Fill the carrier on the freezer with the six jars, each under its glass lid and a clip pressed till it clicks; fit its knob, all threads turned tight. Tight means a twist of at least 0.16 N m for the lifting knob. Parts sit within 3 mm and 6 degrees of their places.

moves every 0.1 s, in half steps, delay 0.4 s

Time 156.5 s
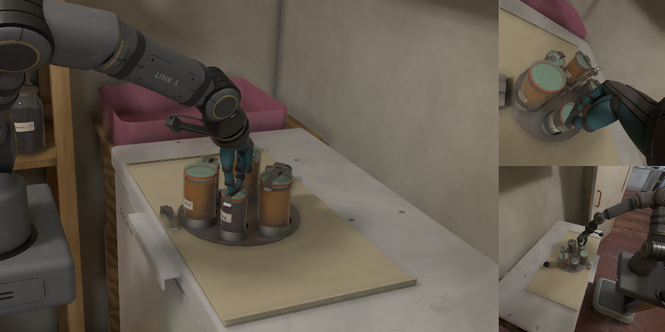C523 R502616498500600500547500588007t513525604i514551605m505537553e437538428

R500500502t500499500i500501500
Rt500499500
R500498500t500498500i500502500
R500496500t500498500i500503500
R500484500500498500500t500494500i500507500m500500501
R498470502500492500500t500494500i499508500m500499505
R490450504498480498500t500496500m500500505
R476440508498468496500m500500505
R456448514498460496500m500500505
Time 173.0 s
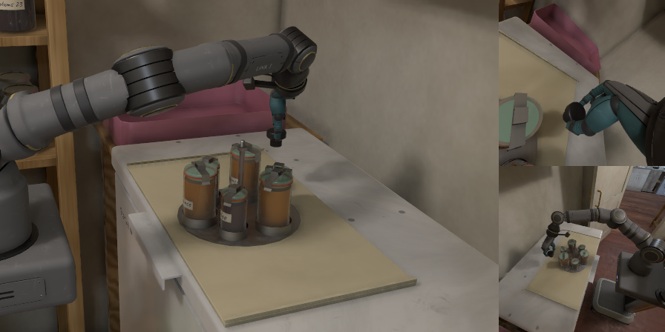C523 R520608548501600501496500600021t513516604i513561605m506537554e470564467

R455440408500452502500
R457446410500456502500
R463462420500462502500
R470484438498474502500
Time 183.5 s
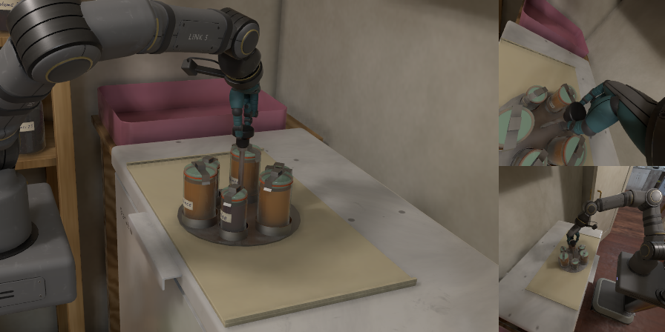C523 R504597517500600499542500591020t512516604i513562605m506537556e448542433

R500498498500628498500
R500498498500628498500t504514497m500501499e552518526
R502498498498628496500e600538509
R502498500498628496500e624556513
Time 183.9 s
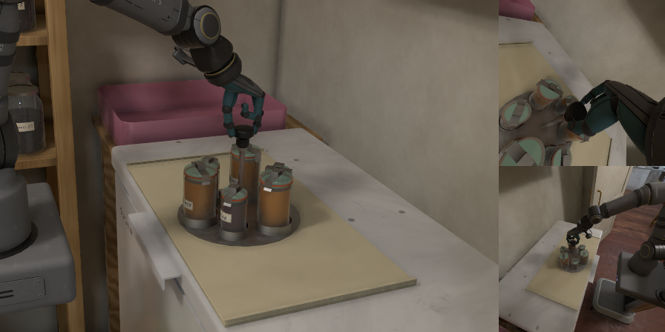C523 R504598517499600500591501541020t512517604i513562605m506537554e427524455

R502498500498626496500e632570523
R502500500498608498500
R500500500498584500500
R500500500498552500500
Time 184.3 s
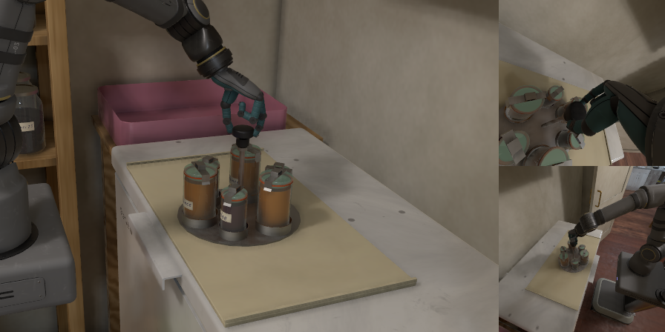C523 R504597517499600501596501471020t514517604i513562605m506537553e430525463

hold
hold
hold
hold
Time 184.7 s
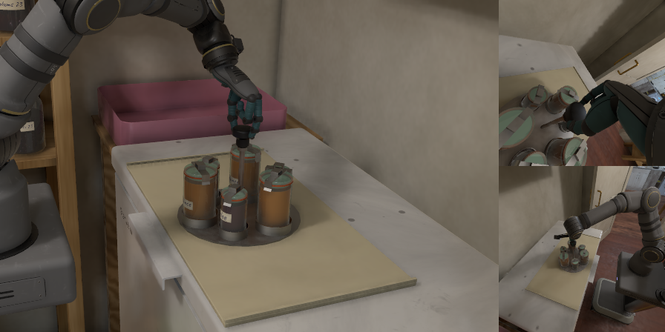C523 R504597517500600501564500423021t513516604i513562605m506538553e448534467

R502500500500498500500t501507499i501492499
R502498500500496500500t500499500i500499500
R502498500500494500500i500501500
R500500498500490500500t500498500i500502500
R500500498500480500500t500498500i500502500
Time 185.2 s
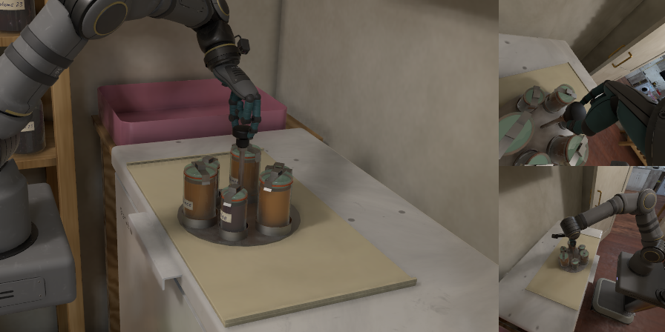C523 R504597517500600500558500419021t513516604i513562605m506538553e450536469

R500500498500466500500t500497500i500502500
R502498500500436500500t500494500i500506500m500499504
R502498500500406500500t500496500i500505500m500499506
R500498498500386500500m500499507
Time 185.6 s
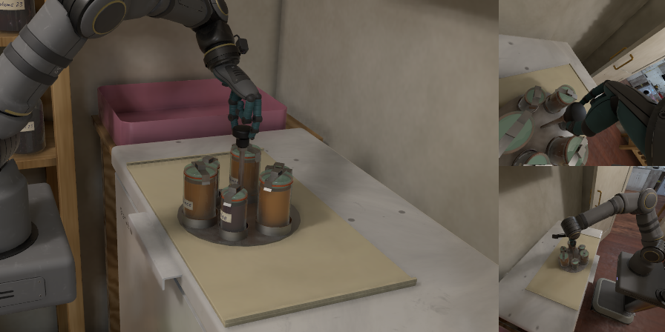C523 R504597517500600500561500421024t513514604i512564606m506538553e450536469

R498500498500376500500m500500505e447476412
R498502498500374500500m500500504
R500500498500374500500
R502498498500374500500e529556376
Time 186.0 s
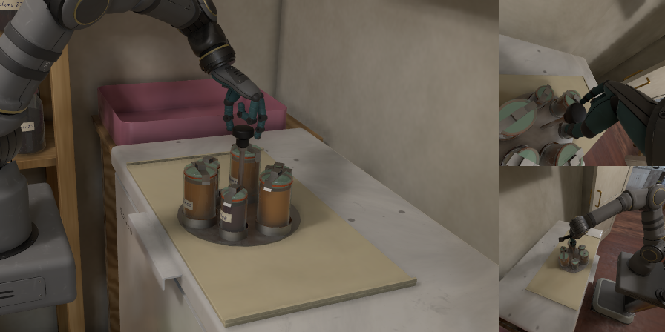C523 R504597518500600500586500449031t513510604i512569606m506536557e445532463

R502496500502374500500
R504496498502374500500
R504498498502374500500e581638411
R504500498502374500500
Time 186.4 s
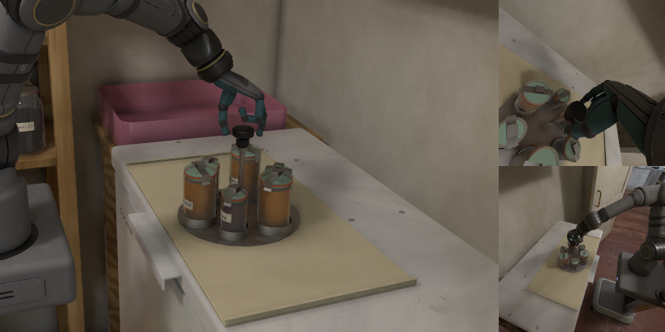C523 R504598517500600499598500518031t513509604i512570606m506536562e439530448

R502502500500374502500e578624482
R502502500500374502500e564580520
R500502500500372500500e554542548
R500500500500372500500e552520572
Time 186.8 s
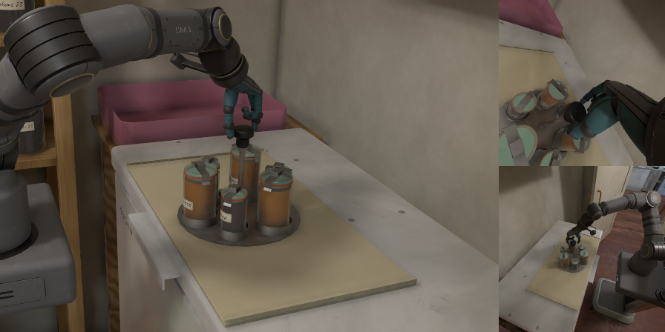C523 R504597517500600499562500578031t513509604i512570606m506536562e448546429

R500498502502376500500e547510588
R500498502502394500500
R500498502502418500500
R500498500500448500500
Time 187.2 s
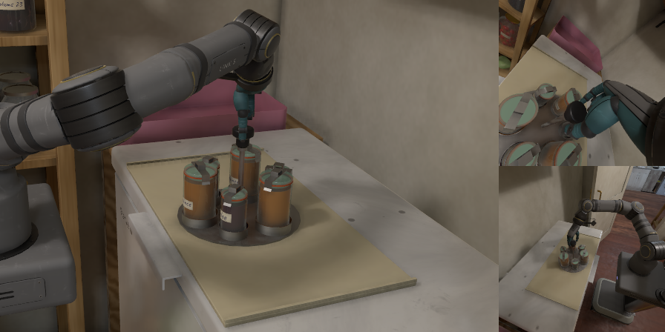C523 R504598517500600499495501600031t513509604i512570606m506536562e460562429

hold
hold
hold
hold
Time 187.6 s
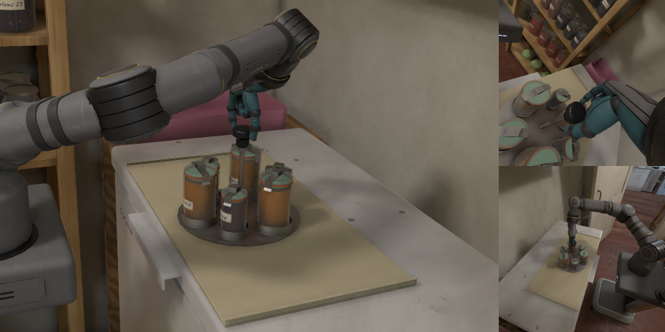C523 R504597517500600501441499581031t513509604i512570606m506536562e467564442

R500500500500502500500t500506500i500495500
R500500500500504500500t500512500i500490500
R500500500500508500500t500512500i500489500
R500500500500510498500t500501500i500498500
R500500500500520500500t500505499i501494499m500500499
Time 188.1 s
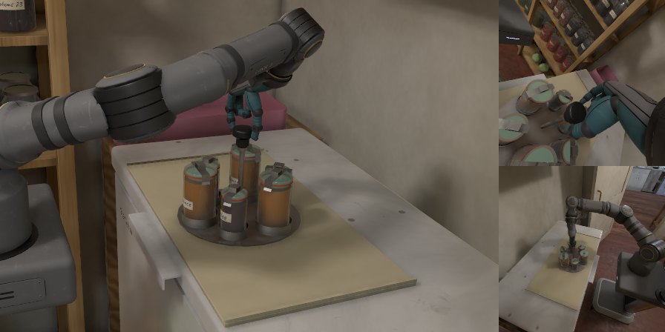C523 R504597517500600500435500576031t513509604i512570606m506536562e468565446

R500500500500534500500t501511498i502488497m500500497
R502498500500566500500t502515497i502485497
R502498498500594500500t502514497i501487497m500500497
R500498498500616500500t502516497i501485497m500500497
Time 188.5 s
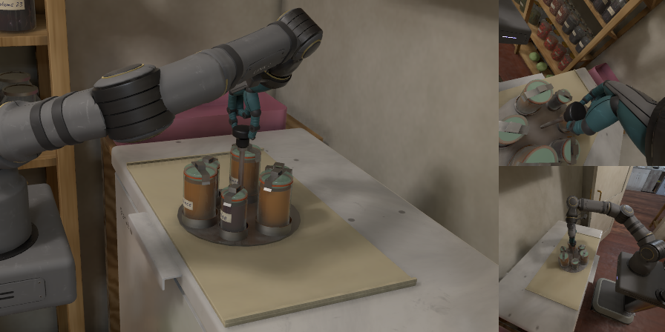C523 R504597517500600500439500579022t513515605i512564606m506536562e468565445

R500500498502624500500
R500500498502626500500m500500497
R500500498502626498500
R500500500502626500500
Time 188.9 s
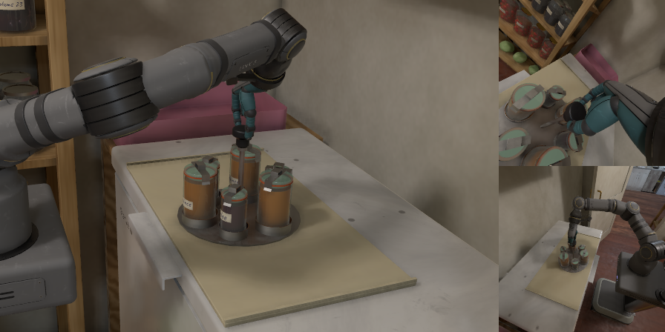C523 R504597517500600499472501596020t513517604i513562605m506536559e464561437

R500500500502626500500m500500498
R500502500500626500500
R500502498500628500500
R500500498500628498500t503515497m500501499
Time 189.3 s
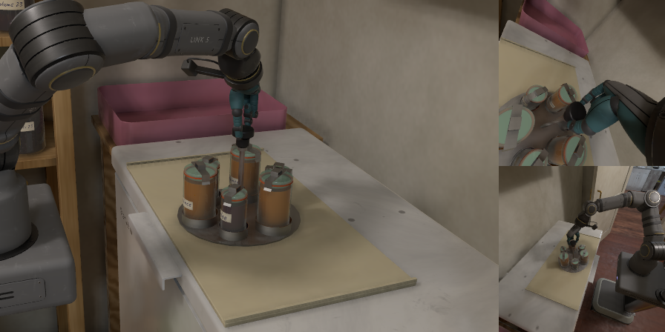C523 R504597517500600499542501591020t512517604i513562606m506537555e449544432

R500498498500628498500
R502498498500628496500
R502498498498628496500e596534515
R502498500498628496500e624552515
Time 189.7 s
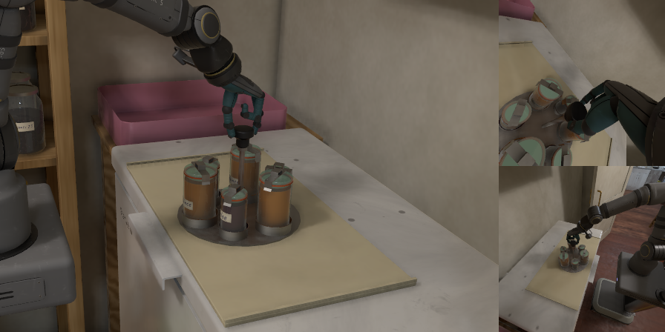C523 R504598517498600500591502541020t512517604i513563605m506537554e428525453

R502498500498624498500e634570521
R502500500498608498500e612570529
R502500500498584500500
R500500498498552500500
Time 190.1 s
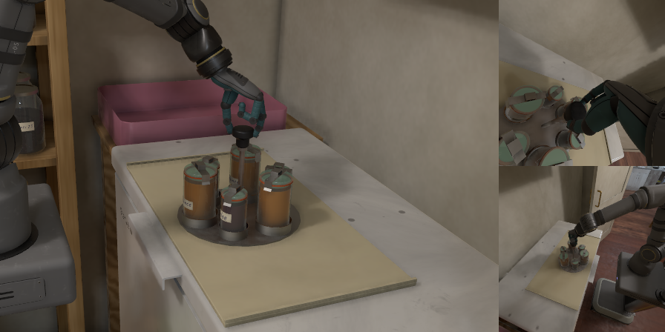C523 R504598517499600501595501470020t513517604i513563606m506537553e430525463

hold
hold
hold
hold
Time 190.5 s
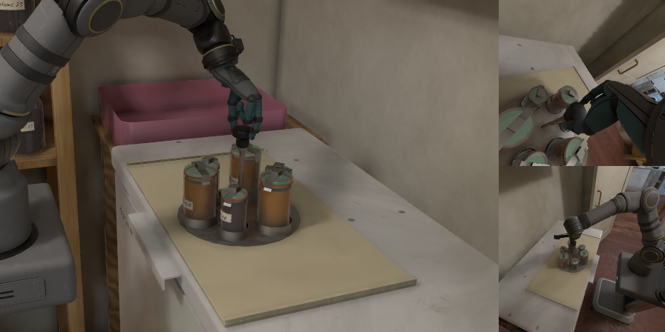C523 R504598517500600501563501422020t512517605i513562606m506537553e449535466

Rt501508499i501492499
R502500500500496500500t499500500i500499500
R502500500500494500500t500499500i500501500
R502500500500490500500t500499500i500502500
R500500498500480500500t500498500i500502500
R500500498500466500500t500497500i500503500
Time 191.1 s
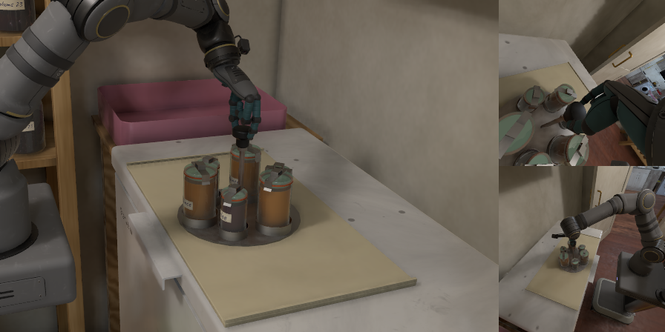C523 R504598517500600500558500418021t513517605i513562606m506537553e451537468

R500498498500436500500t500493500i500506500m500499503
R500498498500406500500i500505500m500500505
R500498498500384500500t500496500
R500500498500376500500t500499500m500500505e451478410
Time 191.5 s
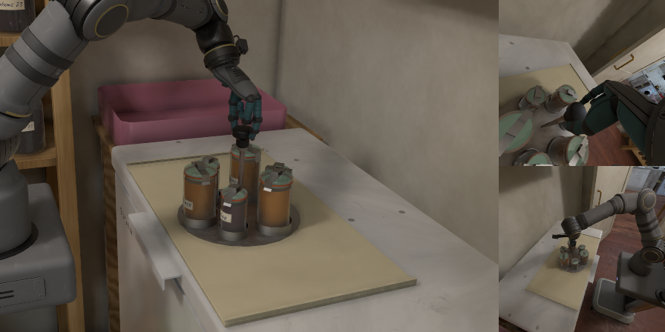C523 R504598517500600500562500422024t513515605i513565606m506537553e450536467

R500502498500374500500m499500504
R500500500500374500500m499499504e499530386
R502498500500374500500
R502496500502374500500
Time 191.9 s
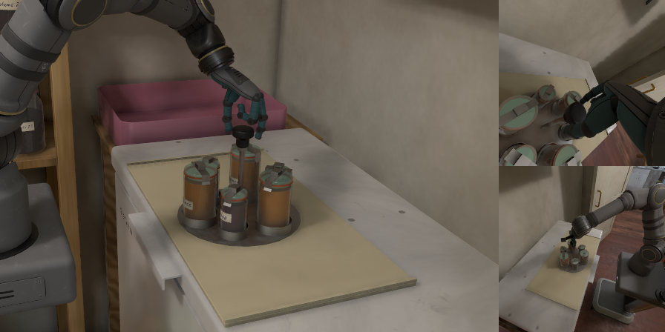C523 R504598517500600500590500457032t512509605i513570606m506537557e444531459

R504496498502374500500e565616390
R504498498502374500500
R504498498502374500500
R502502500502374500500e572616484
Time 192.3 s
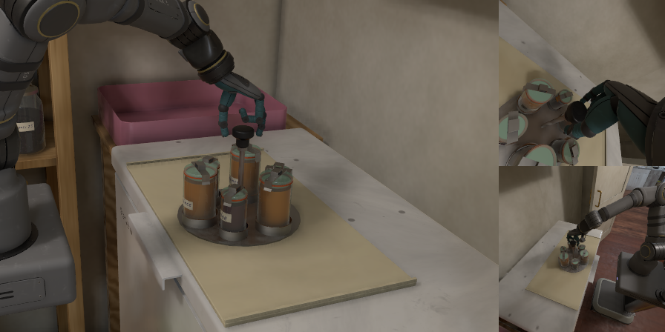C523 R504598517500600499596501527032t512509605i513570606m505536562e441533442

R500502500500372502500e560572522
R500504500500372500500e552536550
R500500500500372500500e548514572
R500498502502376500500e549512588
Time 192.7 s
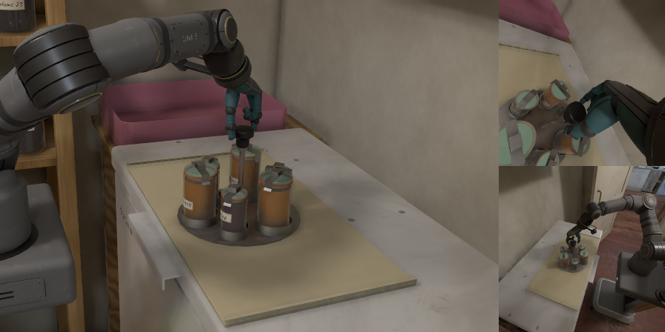C523 R504597517500600499555500584032t512509605i513570606m505536562e452553426

R500498502502394500500
R500498502500418500500
R500500500500450500500e518504550
hold
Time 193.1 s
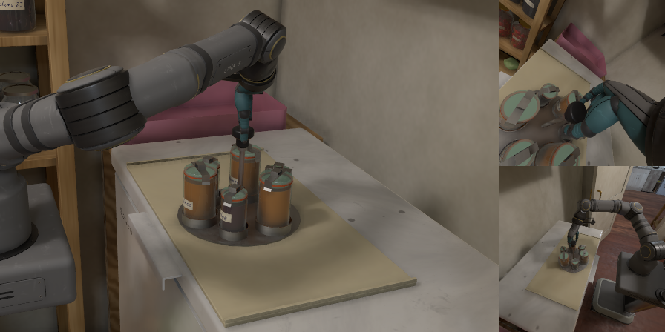C523 R504598517500600499486501599032t512509605i513570606m505536562e462562432

hold
hold
hold
Rt500502500i500499500
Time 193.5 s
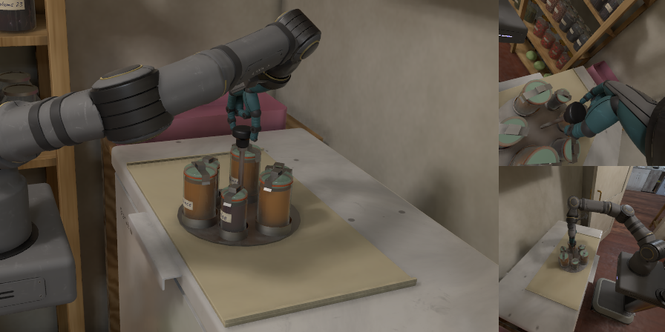C523 R504598517500600501438500579032t512509605i513570606m505536562e468565444

R502498500500504500500t500508500i500494500
R500498500500506500500t500511500i500489500
R500498500500510500500t500511500i500489500
R500500498500520500500t500502499i500497499
R500500498500534500500t501506498i501493498m500500499
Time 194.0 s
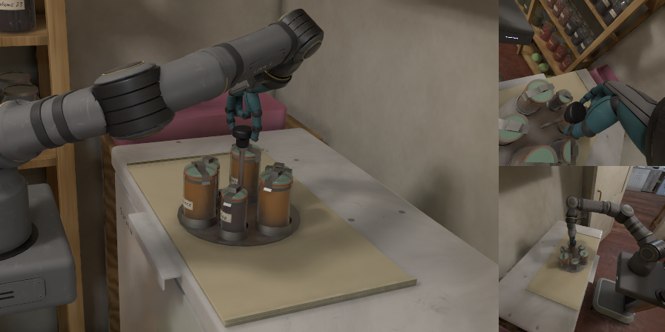C523 R504598517500600500436500577031t512509605i513570606m505536562e468564446

R500500498500564500500t502512497i502488497m501500497
R500498498500594500500t502515497i502485497
R500498498500616500500m500500497
R500498500502624500500t502514497i501485497m500500497
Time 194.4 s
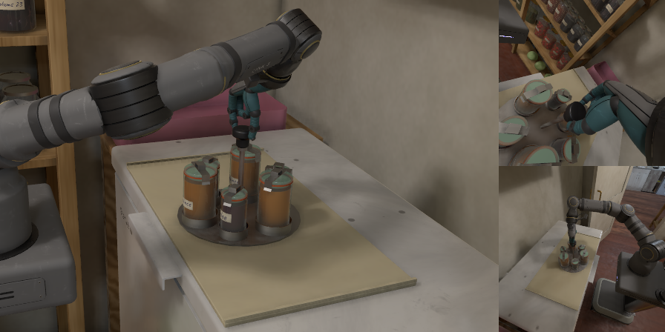C523 R504598517500600500442500581022t512515605i513563606m505536562e467563444

R500500500502626500500
R500500500502628500500m500500497
R500500500502628500500
R500500498502626500500
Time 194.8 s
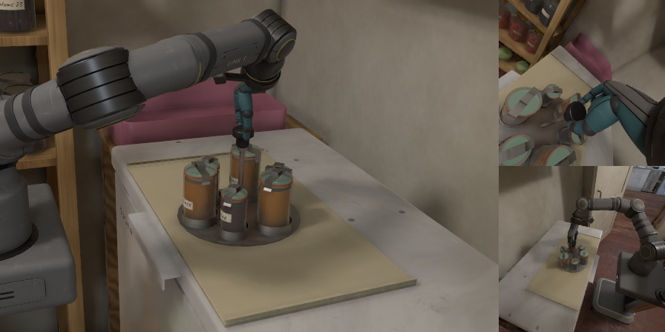C523 R504598517500600499489501599020t512517604i514562605m505536559e460557434

R500502498500626500500t503515497m500500498
R500502498498626500500
R500500500498628498500
R500498500500628498500m500501499
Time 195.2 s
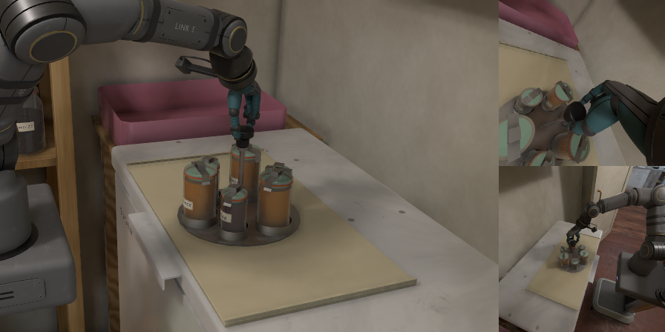C523 R504598517499600500558500581020t512517604i513562605m505536556e443537436

R500498500500628496500e552516528
R502498500500628496500e600536509
R502498500498628496500e626554513
R502498500498624498500e632572523
